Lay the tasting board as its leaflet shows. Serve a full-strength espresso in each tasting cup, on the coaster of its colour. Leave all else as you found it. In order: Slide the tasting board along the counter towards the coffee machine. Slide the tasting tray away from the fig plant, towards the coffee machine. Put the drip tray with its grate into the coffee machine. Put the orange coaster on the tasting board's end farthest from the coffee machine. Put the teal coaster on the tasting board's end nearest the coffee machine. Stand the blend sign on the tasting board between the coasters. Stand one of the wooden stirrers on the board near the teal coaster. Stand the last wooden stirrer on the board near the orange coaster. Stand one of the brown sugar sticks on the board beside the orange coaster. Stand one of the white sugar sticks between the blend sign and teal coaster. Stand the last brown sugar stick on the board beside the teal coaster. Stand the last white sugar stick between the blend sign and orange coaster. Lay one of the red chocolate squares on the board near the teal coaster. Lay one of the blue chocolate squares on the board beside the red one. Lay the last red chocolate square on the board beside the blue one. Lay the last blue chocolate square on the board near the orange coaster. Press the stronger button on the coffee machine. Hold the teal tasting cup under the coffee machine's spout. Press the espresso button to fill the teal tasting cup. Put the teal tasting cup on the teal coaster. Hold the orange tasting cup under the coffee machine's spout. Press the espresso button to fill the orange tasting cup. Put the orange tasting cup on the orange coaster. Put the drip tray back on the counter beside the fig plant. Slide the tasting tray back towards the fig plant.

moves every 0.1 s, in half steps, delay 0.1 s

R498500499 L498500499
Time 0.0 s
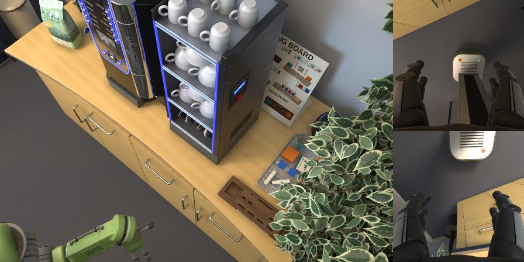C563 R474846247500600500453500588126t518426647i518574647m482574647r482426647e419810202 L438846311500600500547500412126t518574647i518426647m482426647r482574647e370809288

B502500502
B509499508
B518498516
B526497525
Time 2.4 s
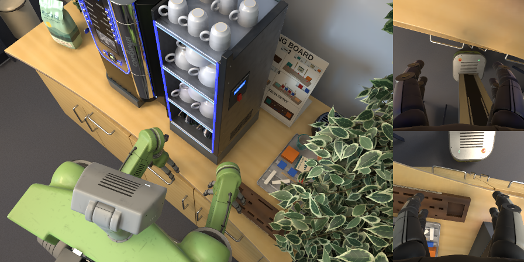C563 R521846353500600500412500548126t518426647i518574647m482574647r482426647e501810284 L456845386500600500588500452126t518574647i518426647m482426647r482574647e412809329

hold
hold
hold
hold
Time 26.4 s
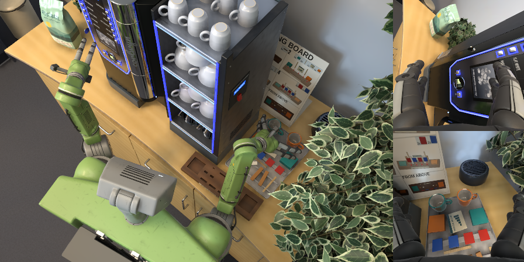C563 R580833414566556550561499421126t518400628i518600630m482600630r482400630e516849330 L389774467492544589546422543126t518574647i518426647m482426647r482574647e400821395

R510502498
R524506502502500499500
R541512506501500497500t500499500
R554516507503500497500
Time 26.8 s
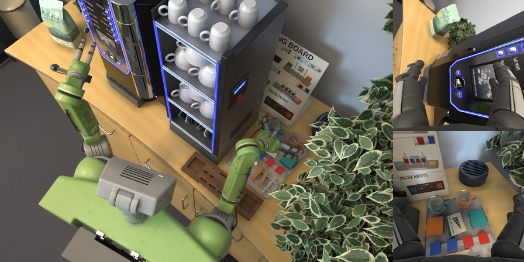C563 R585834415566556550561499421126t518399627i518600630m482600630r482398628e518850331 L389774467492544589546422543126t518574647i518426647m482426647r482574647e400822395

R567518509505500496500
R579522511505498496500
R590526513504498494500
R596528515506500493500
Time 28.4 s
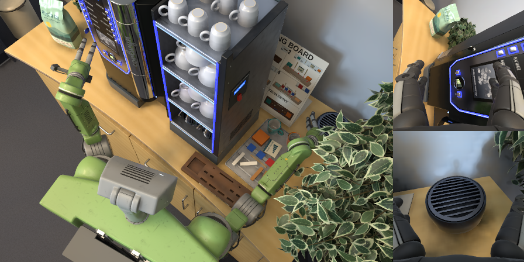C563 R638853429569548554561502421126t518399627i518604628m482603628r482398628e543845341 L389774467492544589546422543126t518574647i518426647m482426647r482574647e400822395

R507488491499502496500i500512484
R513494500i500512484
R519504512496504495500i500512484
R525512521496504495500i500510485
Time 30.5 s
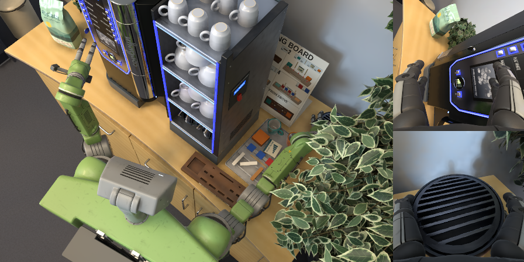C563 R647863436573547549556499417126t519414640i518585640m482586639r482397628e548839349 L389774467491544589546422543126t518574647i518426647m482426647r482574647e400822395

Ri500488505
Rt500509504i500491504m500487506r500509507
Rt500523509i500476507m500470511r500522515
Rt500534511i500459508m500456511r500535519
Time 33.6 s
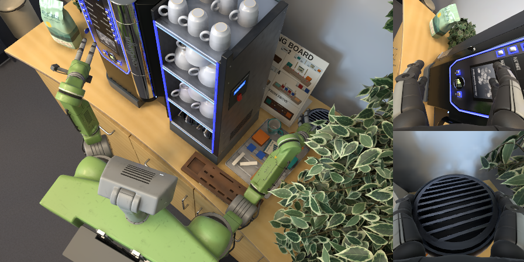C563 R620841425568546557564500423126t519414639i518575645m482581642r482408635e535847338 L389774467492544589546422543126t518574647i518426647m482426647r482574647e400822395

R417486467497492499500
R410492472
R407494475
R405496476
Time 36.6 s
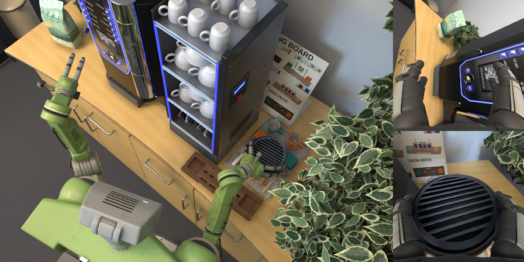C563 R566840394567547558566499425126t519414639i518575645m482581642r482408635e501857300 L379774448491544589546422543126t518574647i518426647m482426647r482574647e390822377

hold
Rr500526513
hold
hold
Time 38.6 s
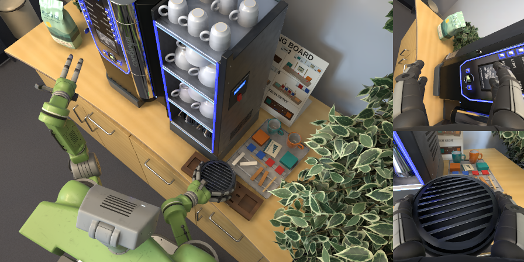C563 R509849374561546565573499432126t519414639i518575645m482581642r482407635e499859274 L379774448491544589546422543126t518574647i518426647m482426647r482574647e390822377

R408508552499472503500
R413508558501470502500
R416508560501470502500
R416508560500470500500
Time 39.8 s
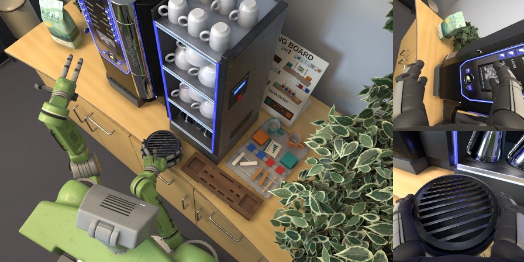C563 R456856415521548585597499477126t519414639i518575645m482581642r482407635e480858305 L379774448491544589546422543126t518574647i518426647m482426647r482574647e390822377

R451508568502502499500t499534510r500523512
R454508566500504500500
R460506560501504502500
R468504551501504502500
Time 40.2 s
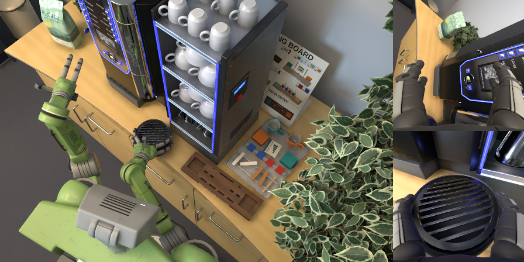C563 R446859430524548585596498474126t519414639i518574645m482581642r482407635e471853317 L379774448491544589546422543126t518574647i518426647m482426647r482574647e390822377

R474502538
R480500527503502501500
R489498515
hold
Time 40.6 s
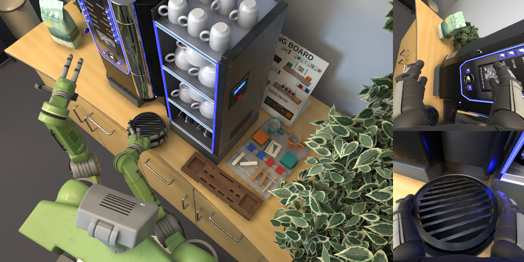C563 R440860438526547584596499471126t519414639i518574645m482581642r482407635e467849323 L379774448492544589546422543126t518574647i518426647m482426647r482574647e390822377

hold
hold
Ri500450505r500522511
hold
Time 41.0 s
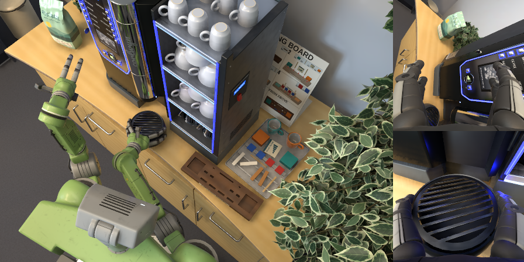C563 R440860438526547584596499471126t519414639i518574645m482580642r482407634e467849323 L379774448492544589546422543126t518574647i518426647m482426647r482574647e390822377

R500498500
R501498504500504500500
R502498512500510500500
R501496519500514500500
R500496523500516500500
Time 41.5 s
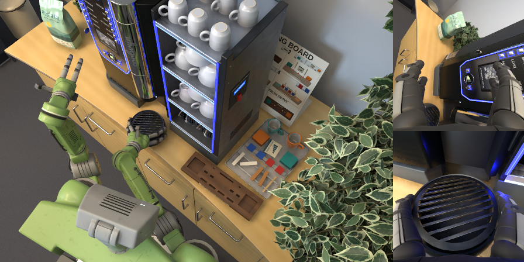C563 R441861441530547583594499467126t519414639i518574645m482580642r482407634e464847327 L379774448491544589546422543126t518574647i518426647m482426647r482574647e390822377

R501498525501518502500
R502498527501518502500
R505496526501518502500
R507496523500516500500
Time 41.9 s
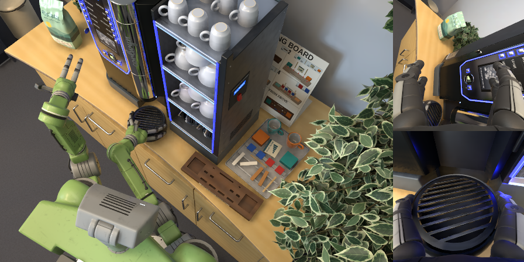C563 R441861447541547578589499454126t519414639i518574645m482580642r482407634e459839335 L379774448491544589546422543126t518574647i518426647m482426647r482574647e390822377

R509498518500514500500
R510498515502512499500
R512498515503510501500
R509500514501508502500r500521511
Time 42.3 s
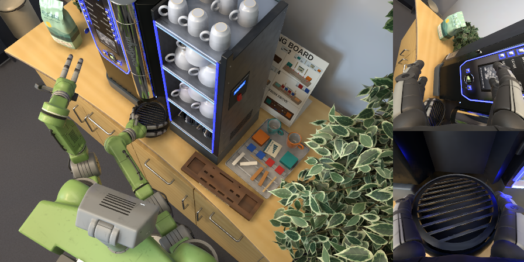C563 R444861452549547573583500444126t519414639i518574645m482580642r482407634e456832341 L379774448491544589546422543126t518574647i518426647m482426647r482574647e390822377

R507504508500506500500
R505506502500504500500
R504508499
R503512497
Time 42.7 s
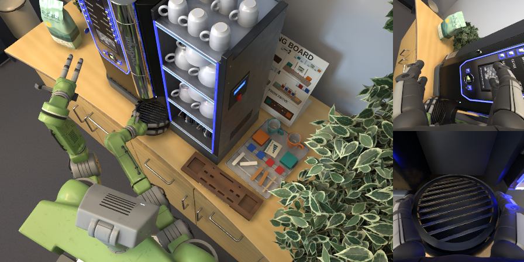C563 R445862454552547571581499441126t519414639i518574645m482581642r482407634e454828344 L379774448492544589546422543126t518574647i518426647m482426647r482574647e390821377

hold
hold
R503512497t500522508i500467506m500470508r500513508
Rt500505503i500492503m500493503r500503502
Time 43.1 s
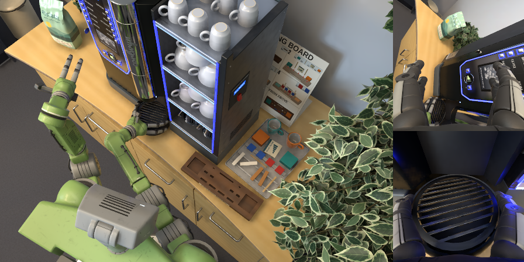C563 R445862454552547571581498441126t519413639i518575645m482581641r482406634e454827345 L379774448492544589546422543126t518574647i518426647m482426647r482574647e390822377

Rt500499500i500501500m500501500r500499500
Rt500499499i500501500m500501499r500499500
Rt500499499i500502500m500501499r500499500
Rt500498498i500501500m500501498r500499499
Rt500494495i500507496m500507495r500495497
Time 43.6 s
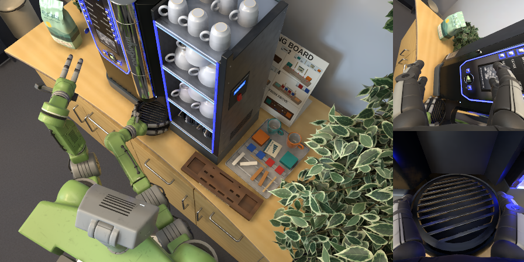C563 R445863454552547571581499441126t519411638i518579644m482584640r482403632e454828345 L379774448492544589546422543126t518574647i518426647m482426647r482574647e390822377

Rt499491492i500518487m500516491r500494496
Rt499487488i500529479m500516491r500494496
Rt499485487i500532476
Rt499483487i500535473m500504497
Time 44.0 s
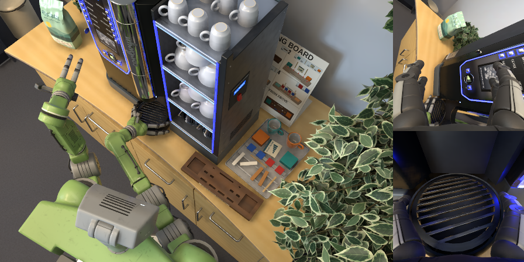C563 R444863454552547572581500442126t519410634i518581642m482599631r482395627e454828345 L379774448492544589546422543126t518574647i518426647m482426647r482574647e390822377

Rt499481485i500537468
Rt499478483i500539463m500501499r500502501
Rt499476480i500542458
Rt499474479i500544454r500502502
Rt499473476i500545452
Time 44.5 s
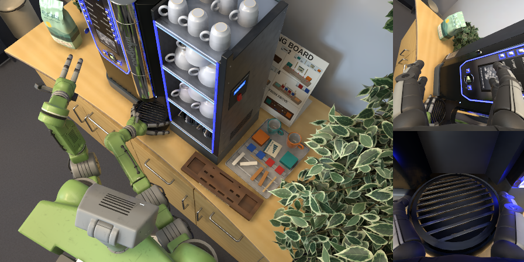C563 R444863454552547572581500441126t519410634i518582643m482601629r482397628e454828345 L379774448492544589546422543126t518574647i518426647m482426647r482574647e390821377

Rt499472474
Rt499470472i500545451
Rt499473475r500502501
Rt500496496i500541453
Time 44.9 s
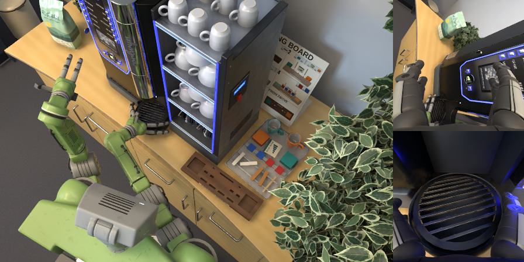C563 R443864456550547573582499443126t518397626i518589639m482601629r482398629e454828345 L378775449492544589546422543126t518574647i518426647m482426647r482574647e390821377

Rt501501500
Rt501502500
Rt500501500
Ri500539454
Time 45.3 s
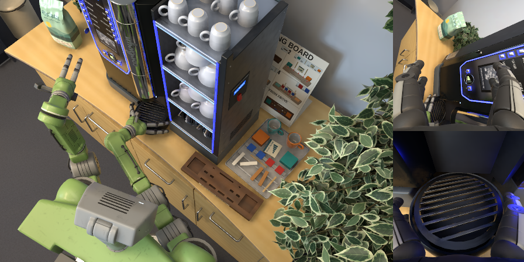C563 R443863456550547573583500444126t518400627i518589639m482601629r482399630e454829344 L379775449492544589546422543126t518574647i518426647m482426647r482574647e390821377

hold
hold
hold
Ri500539454
Ri500540453
hold
Ri500540452
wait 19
R515500484
R511494477500504500500
R504488466500502500500
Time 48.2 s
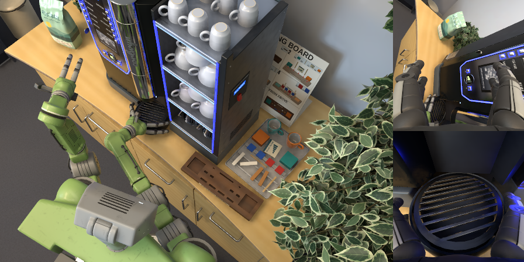C563 R443863455549547573583500444126t518399627i518589639m482601629r482399630e455830343 L379775449492544589546422543126t518574647i518426647m482426647r482574647e391821377

R498478456500498500500
R492470452500492500500i500519476
R490466457500484500500i500496504
R494466455499478498500i500492508
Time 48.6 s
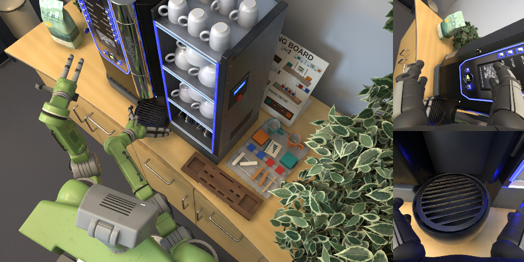C563 R442858447544547576586500449126t518399627i518612619m482601629r482399630e458838335 L380774447492544589546422542126t518574647i518426647m482426647r482574647e391821377

R508462441499476498500i500491509
R524458427498478501500i500495504
R543462415496486501500i500499500
R557468412496494501500i500502497
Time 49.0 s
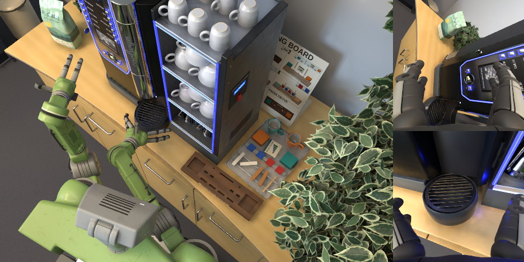C563 R444850435531548582594500465126t518399627i518600632m482601629r482399630e467847322 L379775449492544589546422543126t518574647i518426647m482426647r482574647e390821377

R565474416496500500500i500503496m500501499
R569478421494504500500
R572484424493508503500
R577486426491512504500
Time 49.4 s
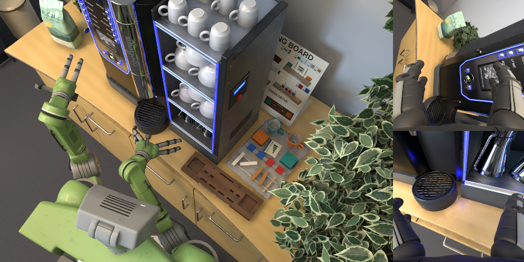C563 R459845415530552580594501465126t518399627i518598633m482601629r482399630e477852310 L379774448492544589546422543126t518574647i518426647m482426647r482574647e390822377

R582490429491516504500
R585490430491518504500
R584492432489518504500
R579492436488518502500
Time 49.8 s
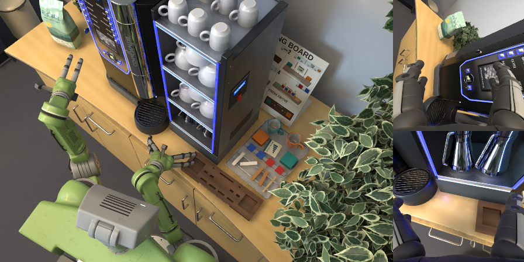C563 R475843403535557574590501456126t518399627i518598633m482601629r482399630e484853301 L379774448492544589546422543126t518574647i518426647m482426647r482574647e390822377

R571494444490516502500
R561494452493514503500
R550494458493512503500
R542496465494510502500
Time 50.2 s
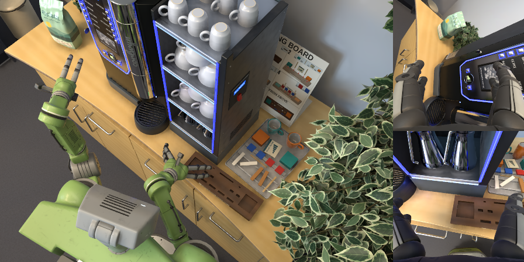C563 R489842392541562567585501448126t518399627i518598633m482601629r482399630e489852295 L379774448492544589546422543126t518574647i518426647m482426647r482574647e390822377

R533496473496508500500
R523498481
R511498489498502501500
hold
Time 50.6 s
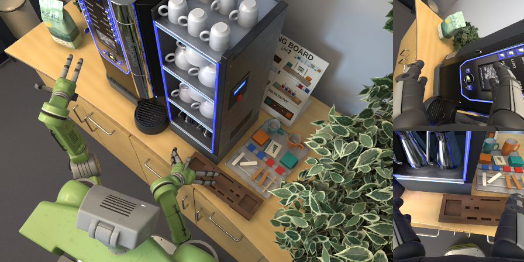C563 R495841387543564563583500444126t518399627i518598633m482601629r482399630e490851293 L379774448492544589546422543126t518574647i518426647m482426647r482574647e390822377

hold
hold
R501492497e499496503 L500490496e500494500
R501478497e499482503 L500476496e500478500
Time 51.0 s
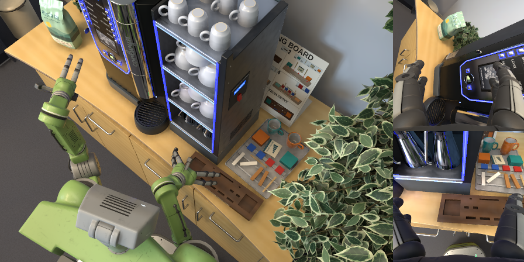C563 R495841387543565563583500444126t518399627i518598633m482601629r482399630e490851293 L379774448492544589546422543126t518574647i518426647m482426647r482574647e390821377

R501462497e499466503 L500460496e501464502
R500452496e499458503 L500452496e501454502
R500454496e499456503 L501454497e500456500
R501464497e501460497 L501462497e502464499
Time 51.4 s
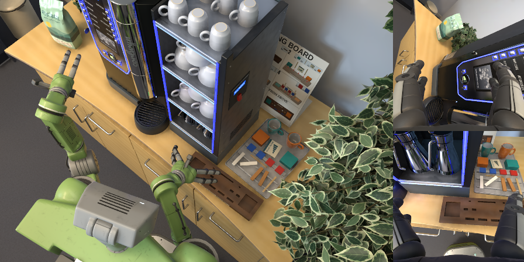C563 R495832387543565563583500444126t518399627i518598633m482601629r482399630e490842294 L379765448491544589546422543126t518574647i518426647m482426647r482574647e390812377

R501480497e501476497 L501478497e502480499
hold
hold
hold
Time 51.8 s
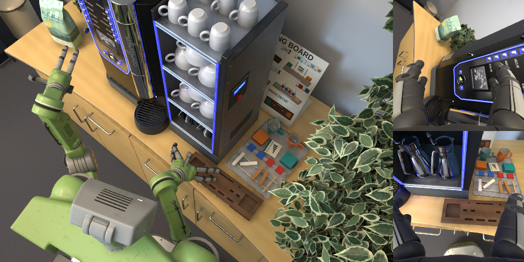C563 R495829387543565563583500444126t518399627i518598633m482601629r482399630e490840293 L379762448491544589546422543126t518574647i518426647m482426647r482574647e390810377

hold
hold
Rt500502502i500502498m500499501r500501501
Rt500509508i500494503m500492507r500508507
Rt500518515i500485509m500481513r500518513
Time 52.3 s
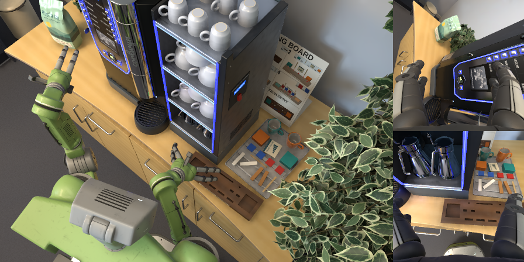C563 R495829387543565563583500444126t518403630i518595635m482599631r482401631e490839293 L379762448491544589546422543126t518574647i518426647m482426647r482574647e390809377

Rt500522516i500481511m500476515r500523515
Rt500518511i500486507m500481511r500519511
Rt500509505i500493502
Ri500500499
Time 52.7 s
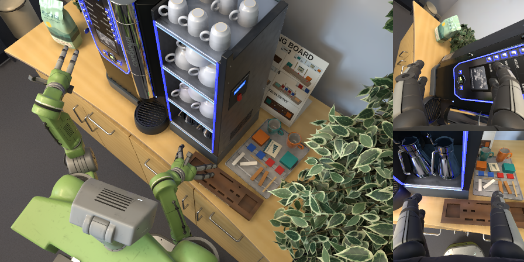C563 R495829387543565563583500444126t518426646i518570650m482575646r482425646e490839293 L379762448491544589546422543126t518574647i518426647m482426647r482574647e390809377

Ri500503497
Rt500501500i500503496m500498500r500502500
R512506491500502500500t500507500i500496497m500493500r500507500
R527516481498502501500t500512500i500491498m500488500r500512500
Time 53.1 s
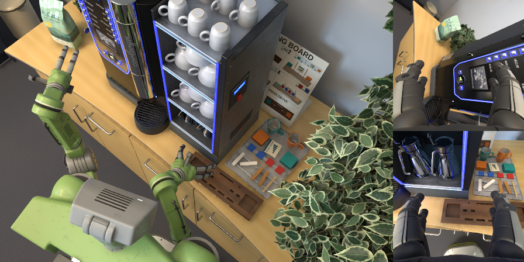C563 R496830386543565563582500443125t518428647i518570648m482571647r482429647e490840293 L379762448492544589546422543126t518574647i518426647m482426647r482574647e390809377

R544526470495502504500t500511500i500491499m500489500r500511500
R557534464493504505500t500509499i500490499m500490499r500510499 L502498495
R567542458493506505500t500506499i500489499m500490499r500510499
R577546456493506505500t500505500i500488500m500489500r500511500
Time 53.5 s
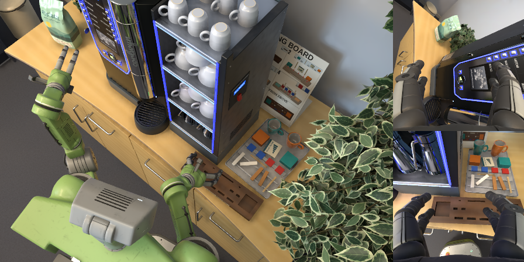C563 R509838378543569558581500441095t518443646i518554646m482555646r482445646e494843284 L379762448492544589546422543126t518574647i518426647m482426647r482574647e390810377

R586548468491506505500t500506500i500487500m500488500r500512500
R592546489489508506500t500507500i500494500m500490500r500511500
R589536520488508507500t500508500i500495500m500495500r500505500
R583524550489506506500t500508500i500497500m500497500r500503500
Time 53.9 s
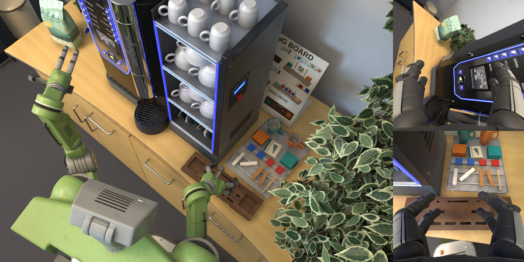C563 R528848379541576550578499437077t518452646i518545646m482544647r482456647e495845283 L379762448492544589546422543126t518574647i518426647m482426647r482574647e390810377

R576514572491506505500t500498500i500496500m500496500r500504500
R571508580491506505500t500506500i500483498m500483498r500517498
R566504584491506505500t500501500i500499500m500499500r500501500
R564504585493506505500t500505500r500496500
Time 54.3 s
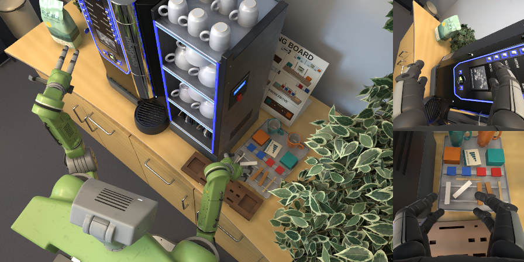C563 R542850394540581544575498434063t518456647i518535646m482535646r482466646e500842304 L379762448492544589546422543126t518574647i518426647m482426647r482574647e390810377

R562502586493504505500m500508501
R562502586493504505500r500496500
R564502585495504504500
R564504585495504504500i500501500
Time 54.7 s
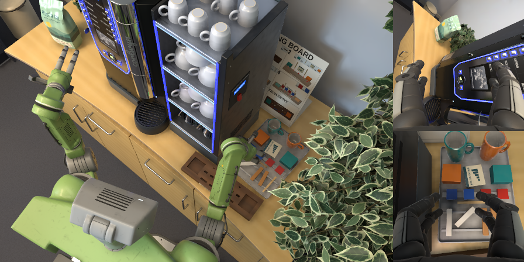C563 R556852412538585537573497432068t518458647i518542646m482542647r482458646e509834324 L379762448492544589546422543126t518574647i518426647m482426647r482574647e390810377

R558502581495504504500
R551502573495504504500
R543500558496504501500
R532498546498502501500
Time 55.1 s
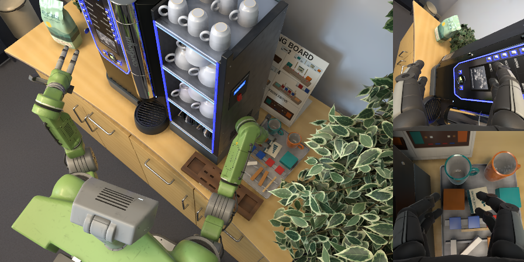C563 R569854429537588530570495429069t518458647i518542646m482542647r482458646e518822340 L379762448492544589546422543126t518574647i518426647m482426647r482574647e390810377

R519496527
hold
hold
R497498499500500500500
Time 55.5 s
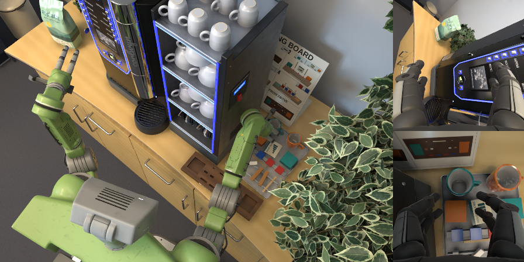C563 R570853431536588531570495429069t518458647i518542646m482542647r482458646e519819343 L379762448492544589546422543126t518574647i518426647m482426647r482574647e390810377

hold
R499504498
R497516499503502503500
R494528500506504504500
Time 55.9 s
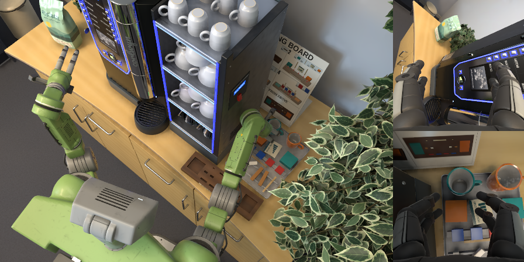C563 R570856432535588531570497428069t518458647i518542646m482542647r482458646e519819343 L379762448492544589546422543126t518574647i518426647m482426647r482574647e390810377

R495534498506504504500
R495534498503502503500
R499526498
R499516498
